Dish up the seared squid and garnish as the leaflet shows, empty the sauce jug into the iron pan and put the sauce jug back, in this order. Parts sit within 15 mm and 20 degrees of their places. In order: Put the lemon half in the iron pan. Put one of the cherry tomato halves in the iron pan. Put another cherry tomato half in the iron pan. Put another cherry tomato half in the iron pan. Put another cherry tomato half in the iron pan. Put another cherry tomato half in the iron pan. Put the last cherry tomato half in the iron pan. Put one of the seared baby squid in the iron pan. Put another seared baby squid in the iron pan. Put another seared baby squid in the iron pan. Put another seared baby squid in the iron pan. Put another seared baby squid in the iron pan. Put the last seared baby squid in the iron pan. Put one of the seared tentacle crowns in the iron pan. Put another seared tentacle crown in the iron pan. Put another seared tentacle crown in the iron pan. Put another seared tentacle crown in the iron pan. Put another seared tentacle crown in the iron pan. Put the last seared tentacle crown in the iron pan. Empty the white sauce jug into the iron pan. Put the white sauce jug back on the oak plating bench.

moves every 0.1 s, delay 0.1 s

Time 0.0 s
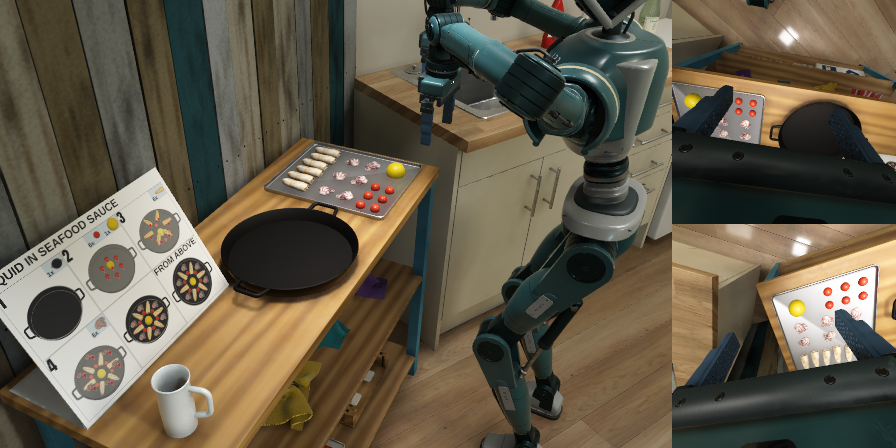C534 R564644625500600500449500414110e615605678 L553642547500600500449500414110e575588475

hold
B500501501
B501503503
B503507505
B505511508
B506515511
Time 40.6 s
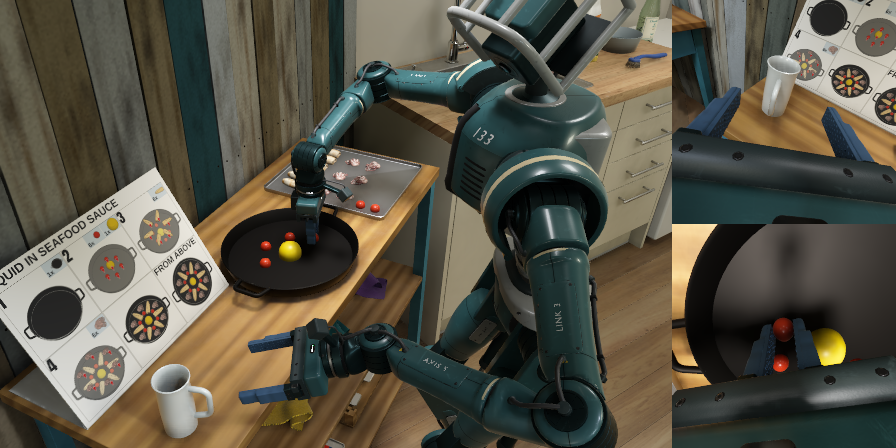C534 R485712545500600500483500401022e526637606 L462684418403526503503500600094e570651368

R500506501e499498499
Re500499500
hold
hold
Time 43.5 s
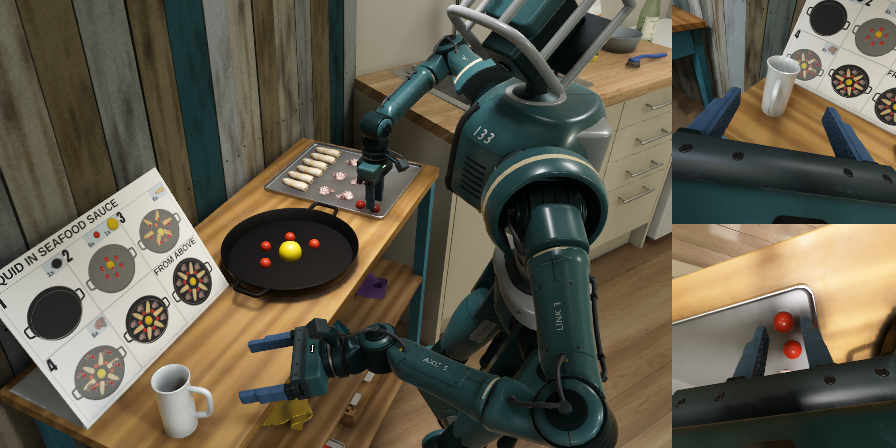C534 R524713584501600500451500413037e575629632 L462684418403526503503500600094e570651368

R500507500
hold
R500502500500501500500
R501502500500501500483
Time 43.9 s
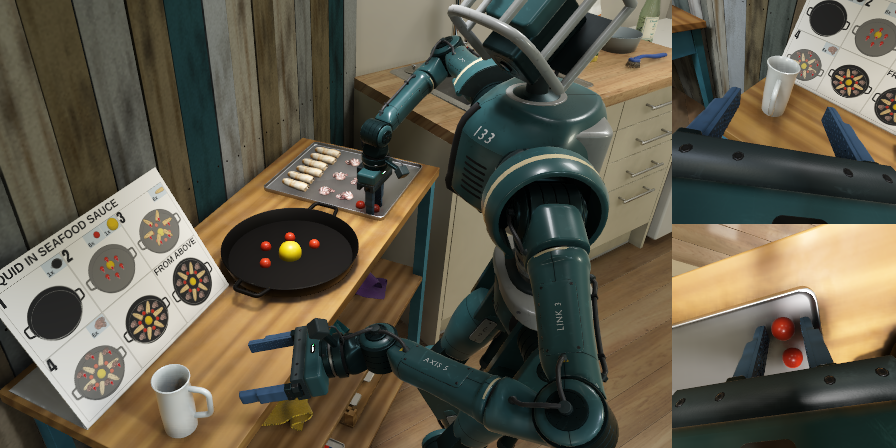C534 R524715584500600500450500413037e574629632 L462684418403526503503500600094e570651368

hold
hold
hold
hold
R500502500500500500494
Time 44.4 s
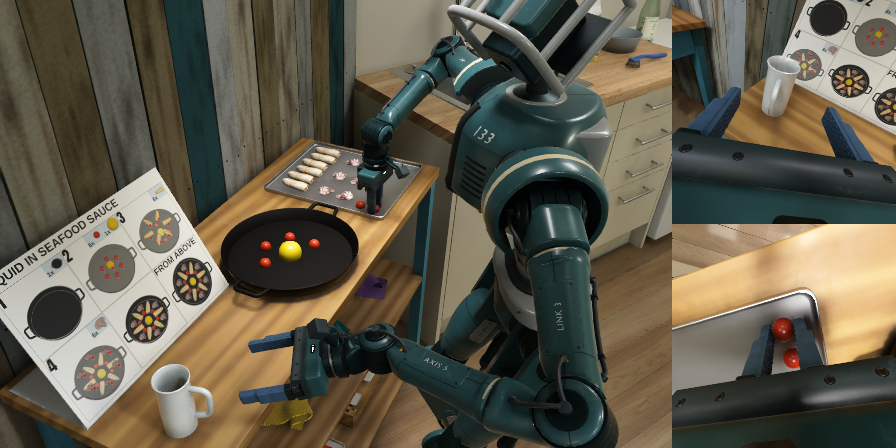C534 R524715584500600500450500413023e575629632 L462684418403526503503500600094e570651368

hold
hold
R499488500500500499492
R498473498
R491462489500499500500
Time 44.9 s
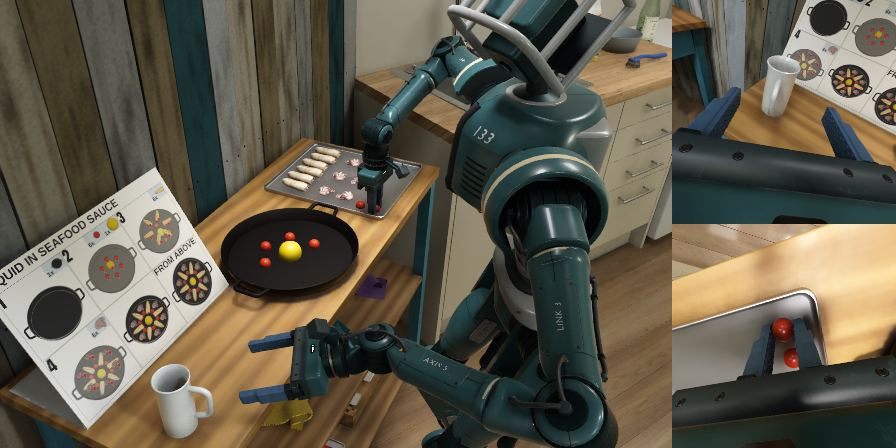C534 R524711584500600500450500414022e576628632 L462684418403526503503500600094e570651368

R483460478e478495498
R472470466500498500500e454496492
R464483458500496500500e439500485
R462493453500496499500
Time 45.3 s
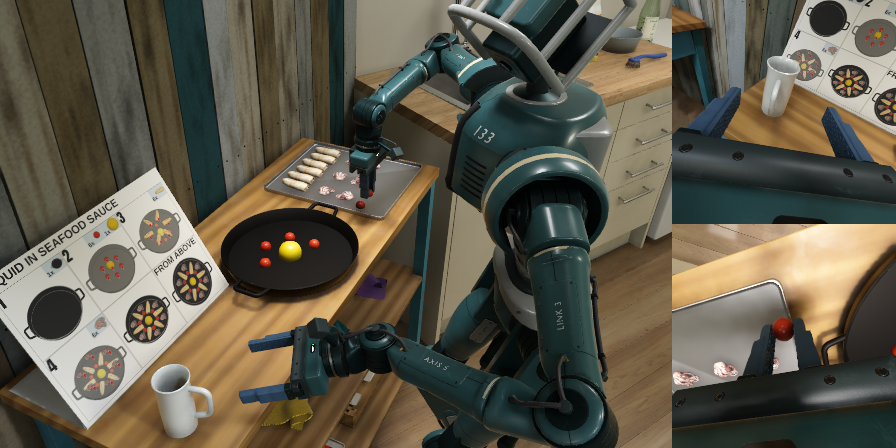C534 R515697573500600500452500412022e559627629 L462684418403526503503500600094e570651368

R462497452500496500500
R462499452500496501500
R461500452499496501500
R461501452499496501500
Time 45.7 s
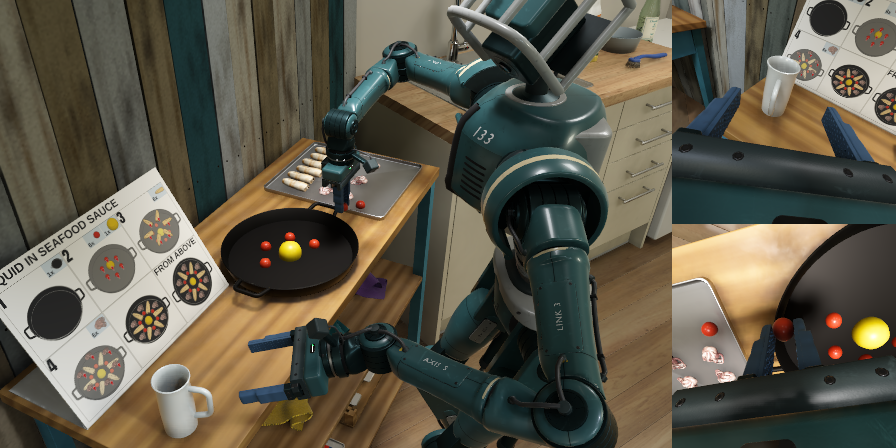C534 R499696552500600501458501409022e533629614 L462684418403526503503500600094e570651368

R461501452500496500500e457503456
R461503452500496500500e462502454
R462508454499497501500e468504453
R466521460499497501500
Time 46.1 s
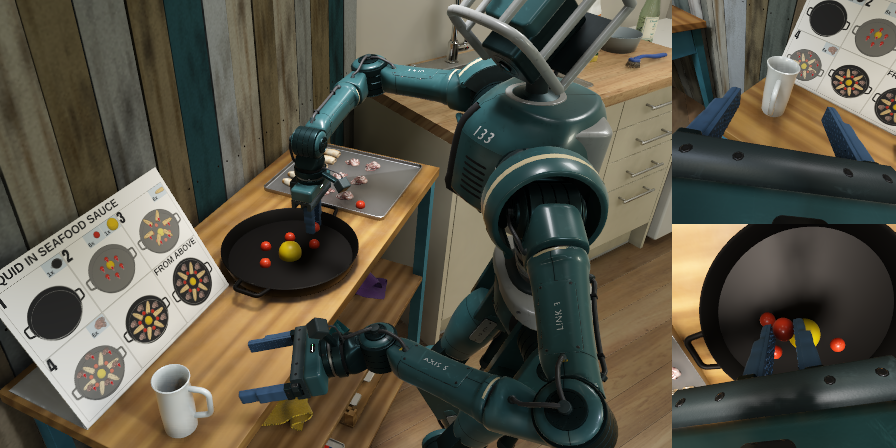C534 R482697531501600500463501407022e516631593 L462684418403526503503500600094e570651368

R473531469
R484536482
R494533495
R499524501
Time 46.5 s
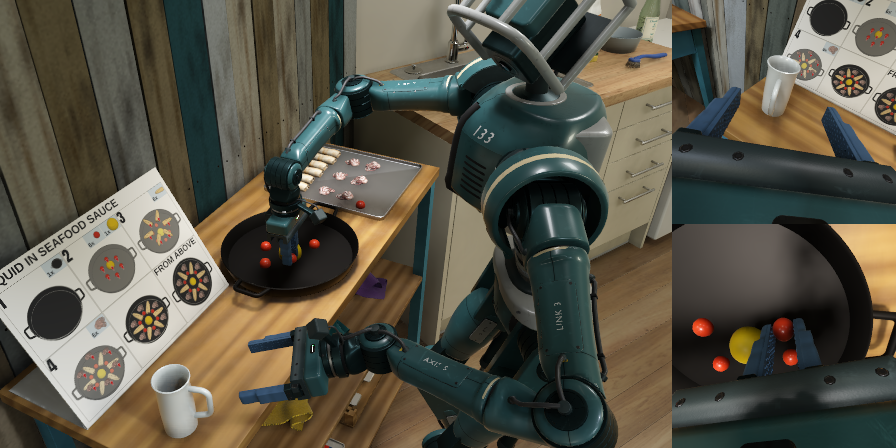C534 R473709519501600500465500406022e512638582 L462684418403526503503500600094e570651368

R500514501500500501512
R500506501
hold
hold
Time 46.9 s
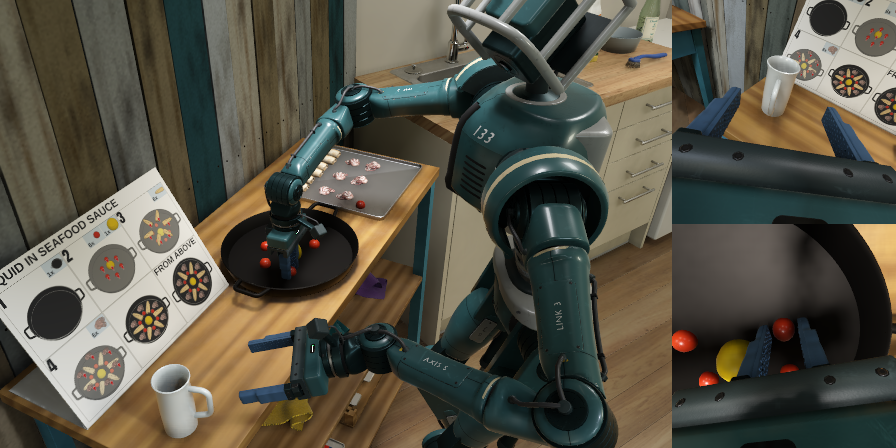C534 R473714519500600500465500406034e512640581 L462684418403526503503500600094e570651368

hold
hold
R500486500
R501472502500499500500
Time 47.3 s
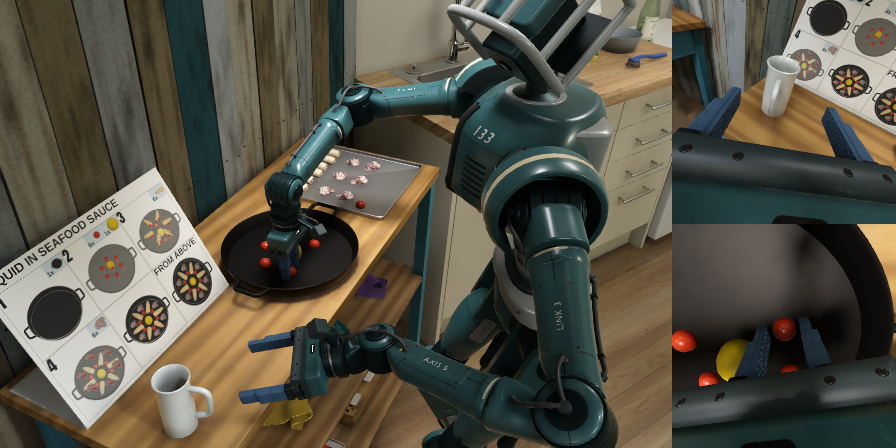C534 R473712519500600500465500406034e512640582 L462684418403526503503500600094e570651368

R508462513500497500500e503477518
R517462526500493500500
R525472540500485500500
R530485549500477499503
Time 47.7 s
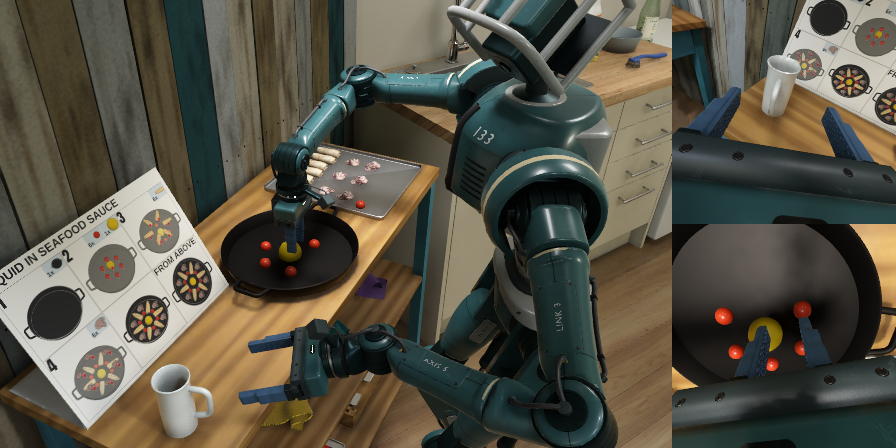C534 R479698530499600500476500403034e517631595 L462684418403526503503500600094e570651368

R533494553500473499500
R533498553500473499500e540493545
R533500553500473499500e545494542
R534501554500473500500e551494540
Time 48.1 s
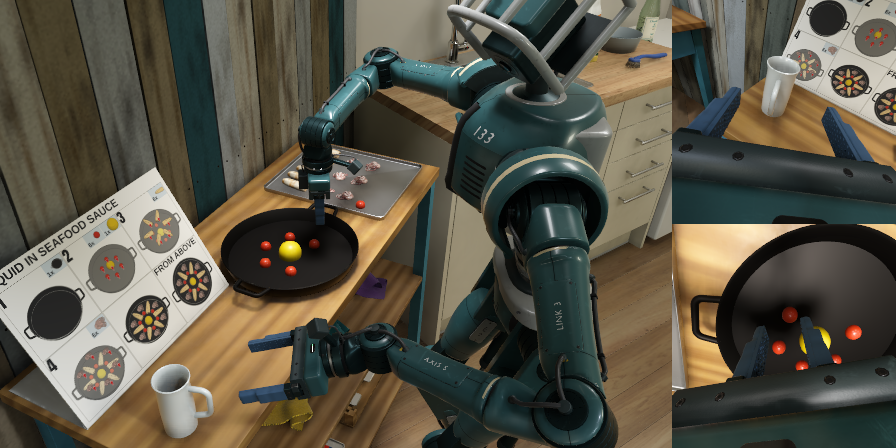C534 R493696553500600500516500401037e534628615 L462684418403526503503500600094e570651368

R534501554500473500500
R533501553500473499500
R532502552500474499500
R531506549501478500500
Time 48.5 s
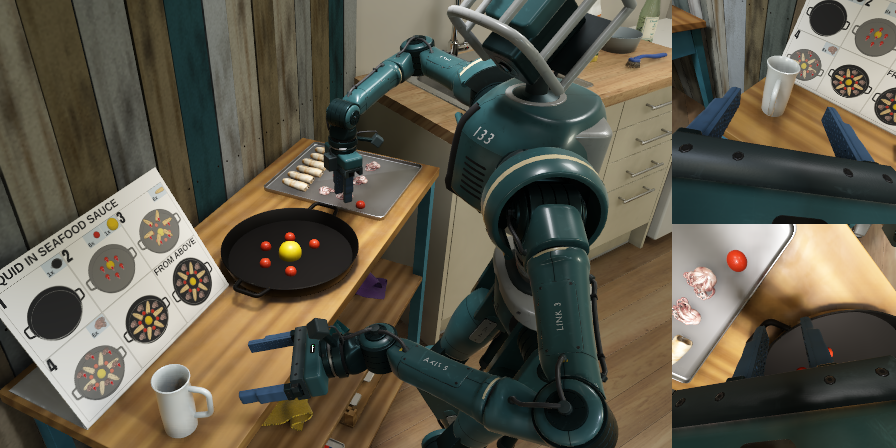C534 R507696576500600499553499415037e559627629 L462684418403526503503500600094e570651368

R525511540501485500500
R517514528500493499500
R508510515
R503504505
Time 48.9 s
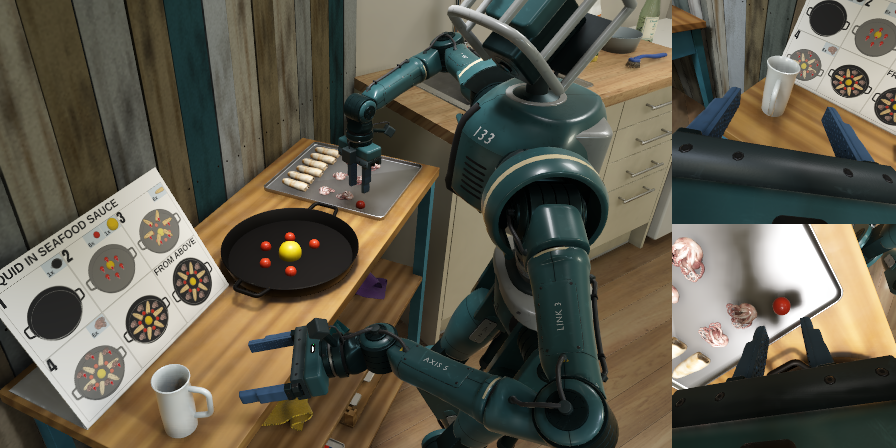C534 R515701589500600499564499423037e574627632 L462684418403526503503500600094e570651368

R500500500501500500500
hold
R500502500
R500511500
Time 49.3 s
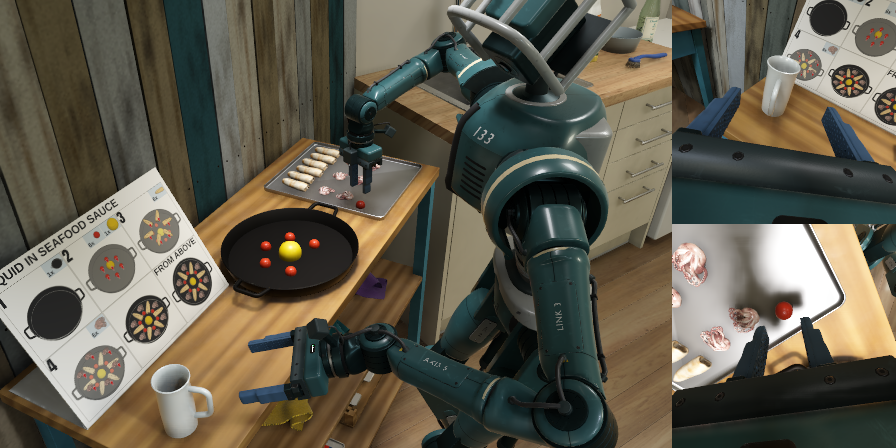C534 R515701589500600500564500424037e574627632 L462684418403526503503500600094e570651368

R501521500
R501525500
R501524500
R500518500
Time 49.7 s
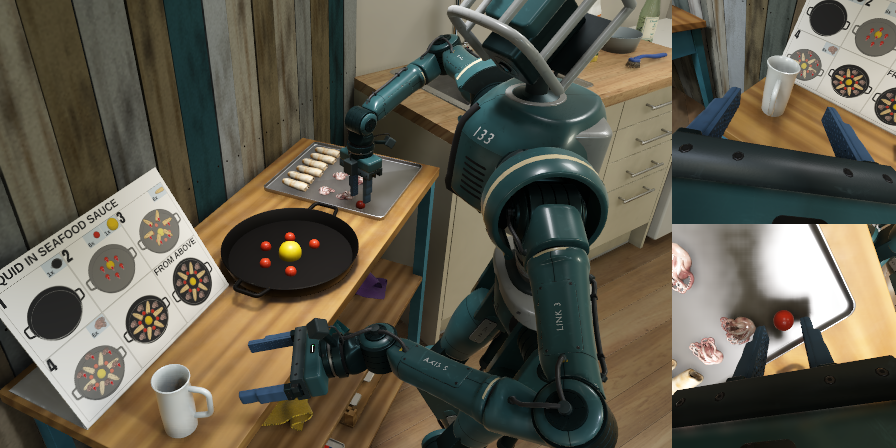C534 R515711589500600500564500424037e571629631 L462684418403526503503500600094e570651368

R500512500
R500506500
hold
hold
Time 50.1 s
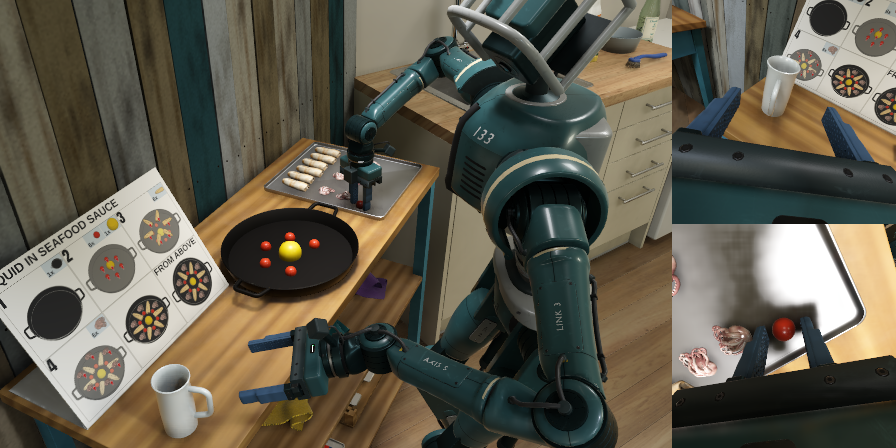C534 R515714589500600500564500423037e570629631 L462684418403526503503500600094e570651368

R500499500500500500482
hold
hold
hold
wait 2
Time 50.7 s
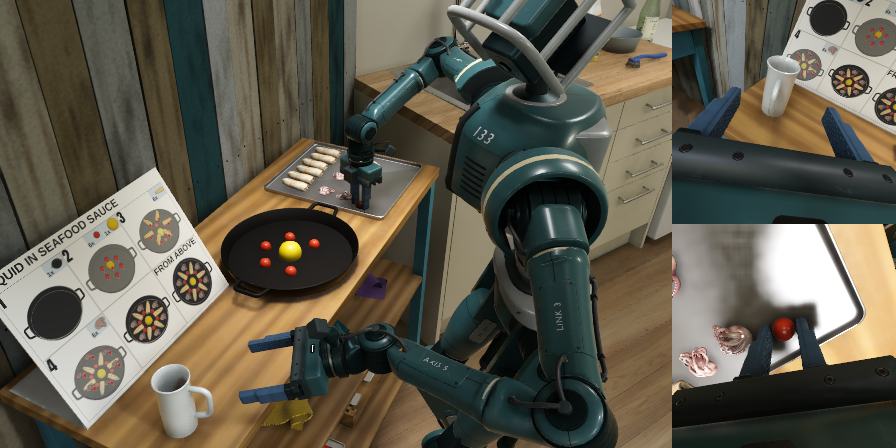C534 R515714589500600500564500423025e570629631 L462684418403526503503500600094e570651368

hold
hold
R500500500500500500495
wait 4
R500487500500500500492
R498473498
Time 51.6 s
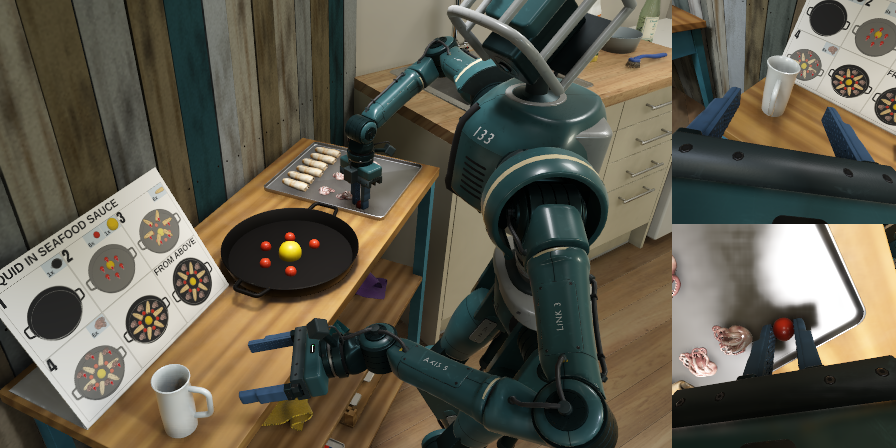C534 R515714589500600500564500423023e571629631 L462684418403526503503500600094e570651368

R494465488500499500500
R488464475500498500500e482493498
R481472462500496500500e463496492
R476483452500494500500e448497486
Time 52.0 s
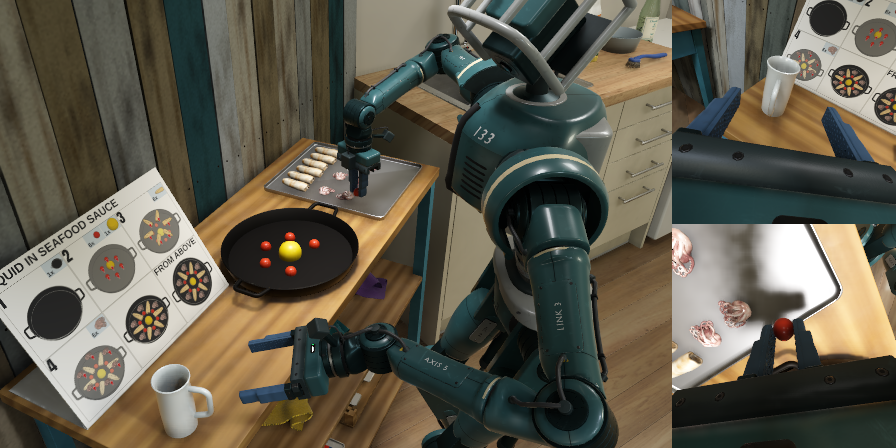C534 R512699581500600500566500425022e564627630 L462684418403526503503500600094e570651368

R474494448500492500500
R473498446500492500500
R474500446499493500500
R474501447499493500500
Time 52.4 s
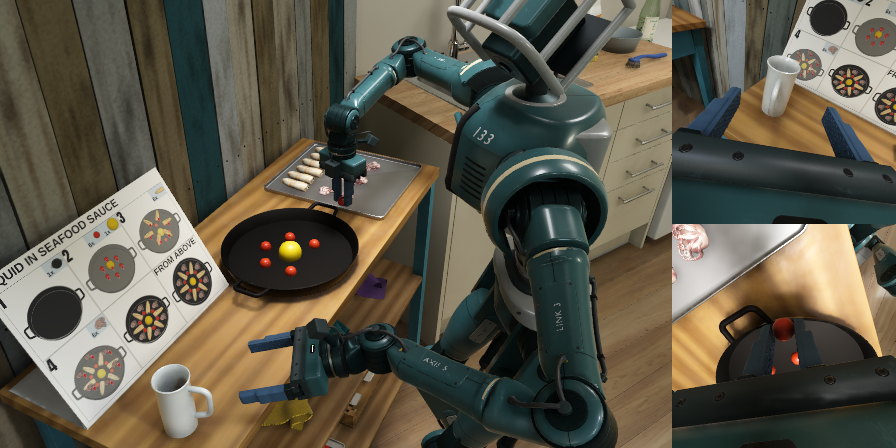C534 R501696558500600501574500433023e539627618 L462684418403526503503500600094e570651368

R474503447500493500500
R475508448500493501500e458504457
R478519455499494501500
R482530465499496501500
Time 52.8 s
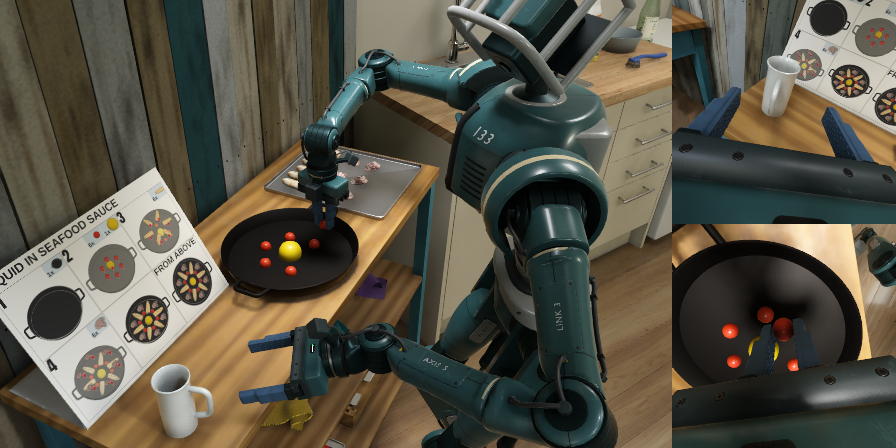C534 R490698535500600500581500441022e520630600 L462684418403526503503500600094e570651368

R490533481
R497530495
R500522501500500500500
R500513501500500500512
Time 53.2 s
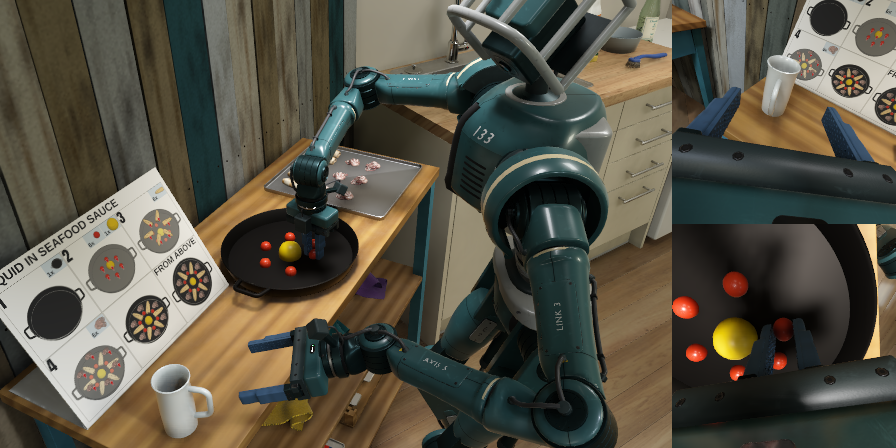C534 R487712528500600500582500443022e518637594 L462684418403526503503500600094e570651368

R500505501
R500502501
hold
R500500500
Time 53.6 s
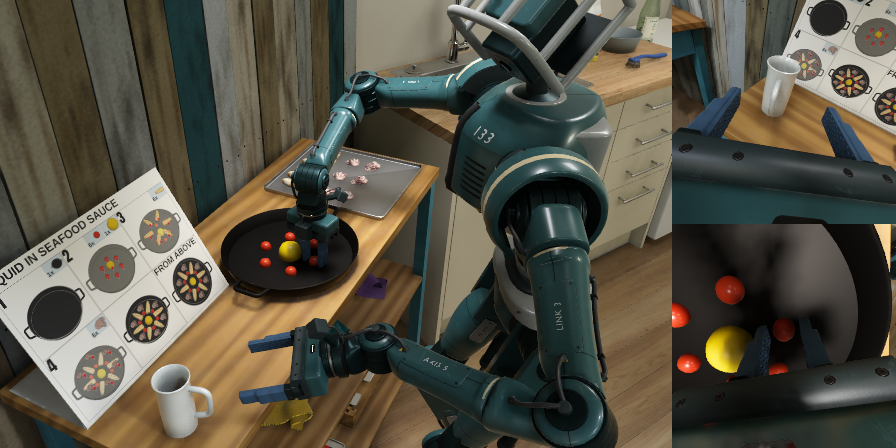C534 R486714528500600500582500443034e518638594 L462684418403526503503500600094e570651368

hold
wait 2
R500486501
R500472503
R500463516500501500500e507478516
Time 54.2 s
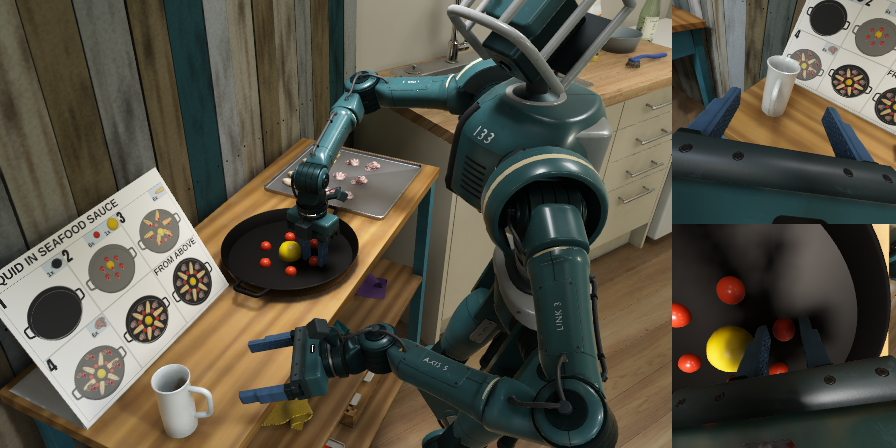C534 R487712529500600500582500443034e518637595 L462684418403526503503500600094e570651368

R502463531500504500500
R502473546500509500500
R503486557500515499500
R503495561500518499500
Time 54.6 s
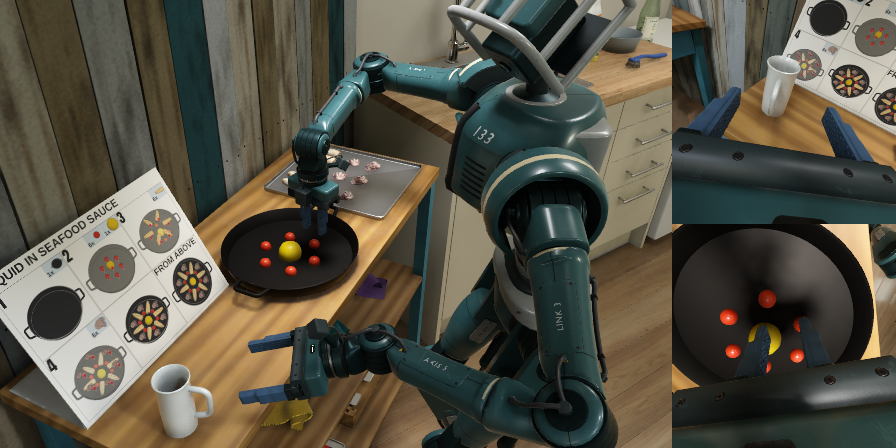C534 R487697544500600500576500435034e528628610 L462684418403526503503500600094e570651368

R503499562500520500500
R503500562500521500500e538494528
R503500561501520500500
R503500562501520500500
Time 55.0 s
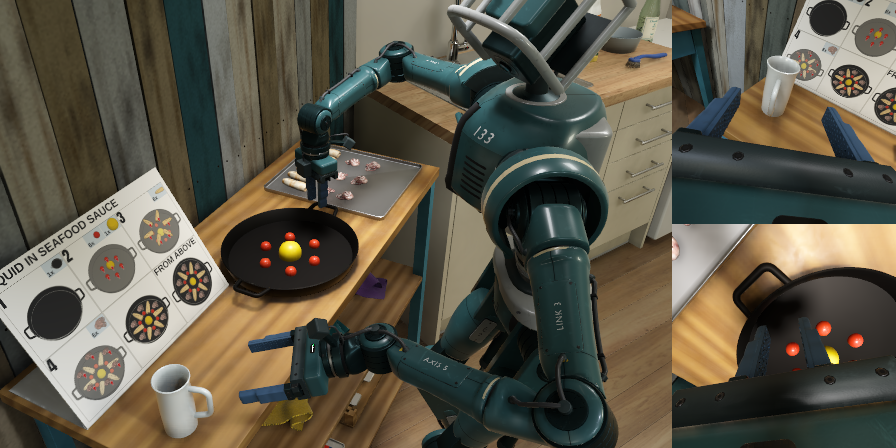C534 R488696568500600499556500417034e541627620 L462684418403526503503500600094e570651368

R503501562500520500500
R503500563500521500500
R503500561500520499500
R503500561501520499500
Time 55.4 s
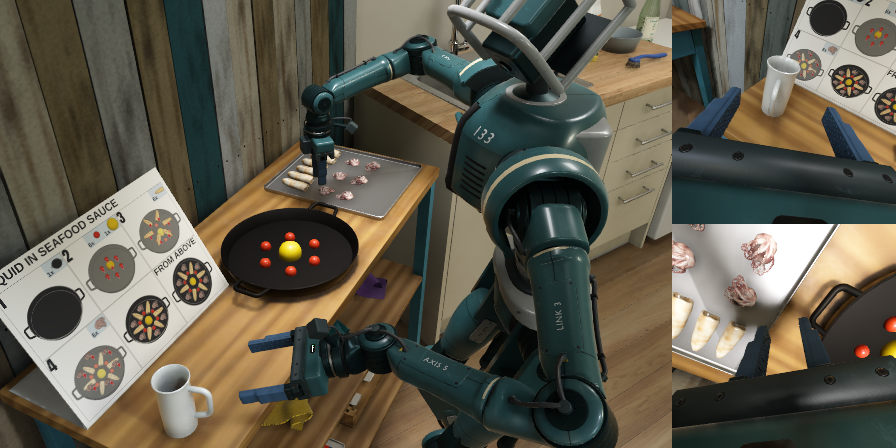C534 R489696598500600499525499403034e559627629 L462684418403526503503500600094e570651368

R502500562501520500500
R502500562501520501500
R503500562500520500503
R503500562500520500500e502496502
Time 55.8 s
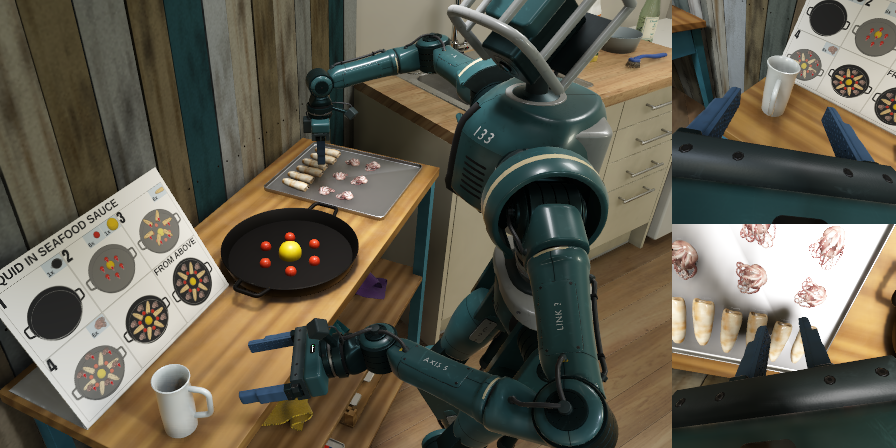C534 R490696625500600500495500400034e564627630 L462684418403526503503500600094e570651368

R502500562501520500500
R502502559501517500500
R503506556501514500500
R502511545501509500500
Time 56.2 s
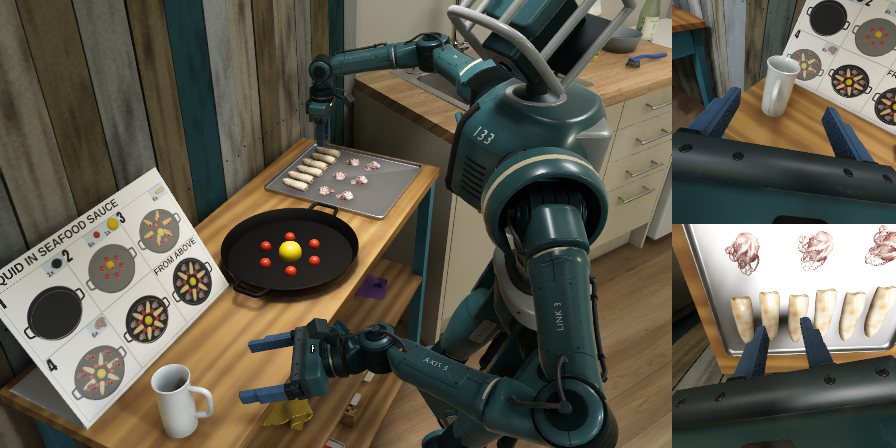C534 R491697652500600499467499405037e561627629 L462684418403526503503500600094e570651368

R501514531
R499510516
R499503505
hold
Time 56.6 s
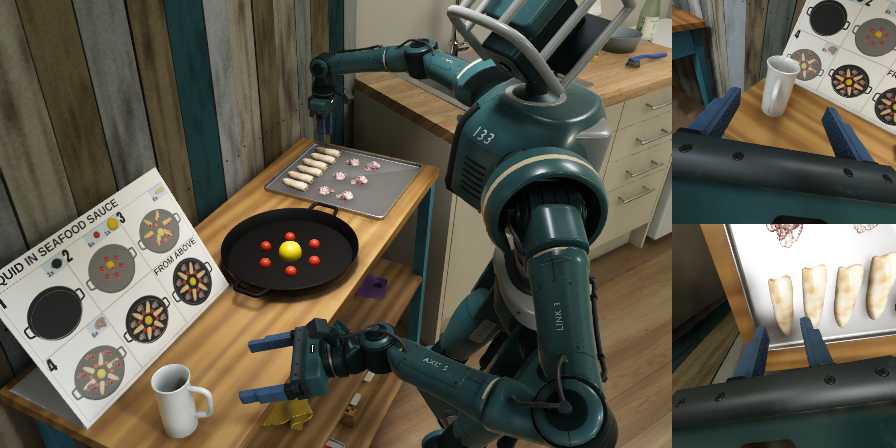C534 R492701663500600499462500407037e556629627 L462684418403526503503500600094e570651368

hold
R499512500500505500500
R498523501500509500500
R498526501500507500500
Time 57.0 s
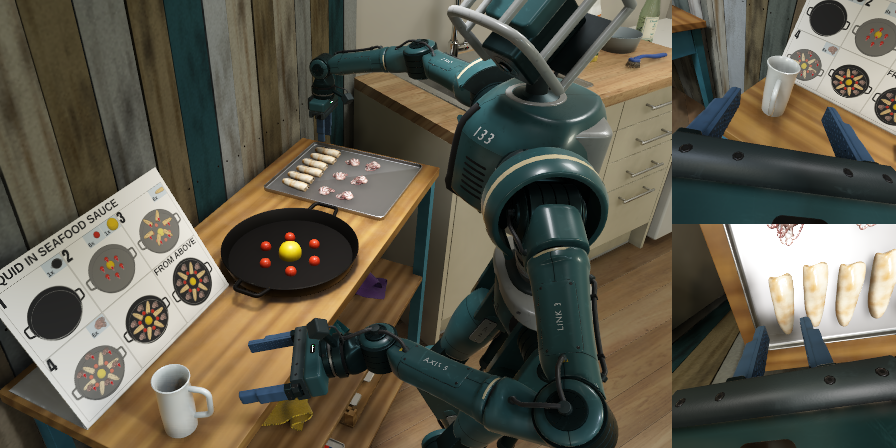C534 R491704663500600500458500409037e554631626 L462684418403526503503500600094e570651368

R500523500
R501518500
R500512500
R499506500
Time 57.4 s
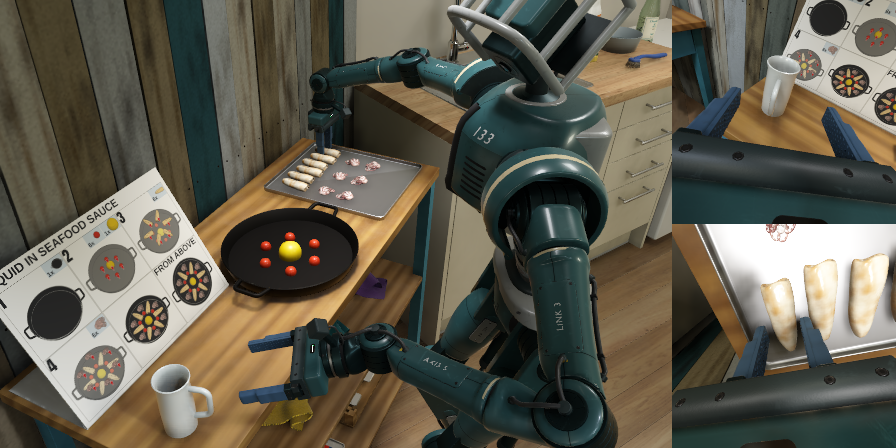C534 R491713663500600500454500411037e551635625 L462684418403526503503500600094e570651368

hold
hold
R500499500500500500485
hold
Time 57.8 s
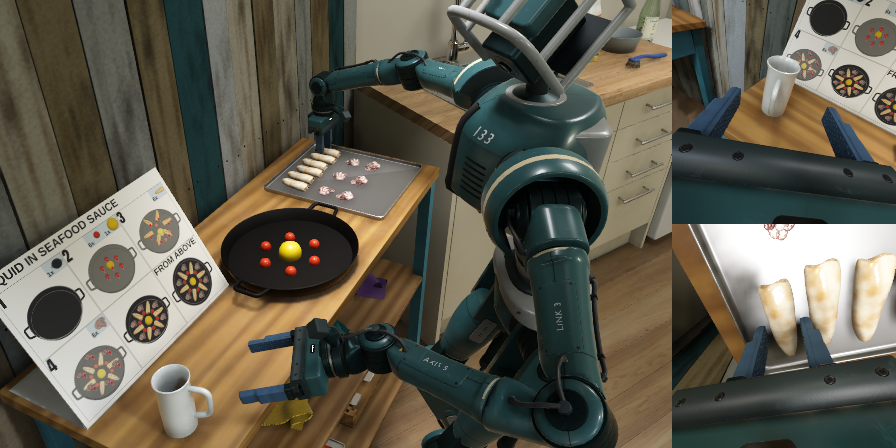C534 R491714663500600500454500411037e551635625 L462684418403526503503500600094e570651368

R500500500
hold
hold
hold
R500487500500500500493
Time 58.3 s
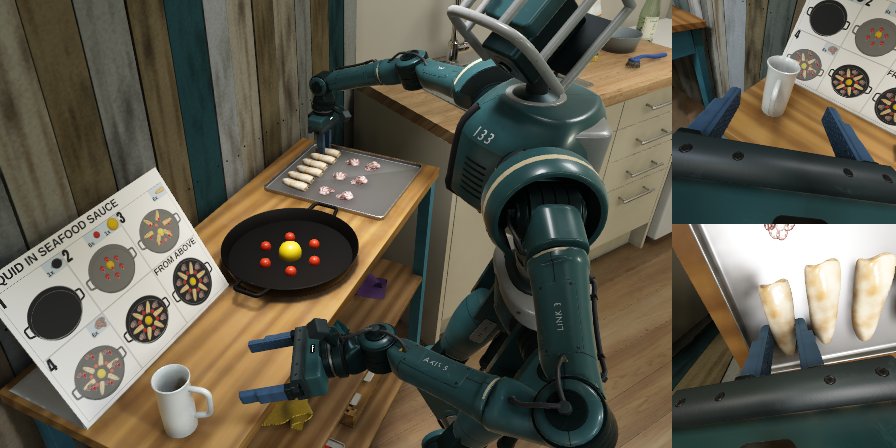C534 R491714663500600500454500411025e551635625 L462684418403526503503500600094e570651368

R499473497
R496463486500500500493
R490462471500499500500e514480507
R485472457500497500500
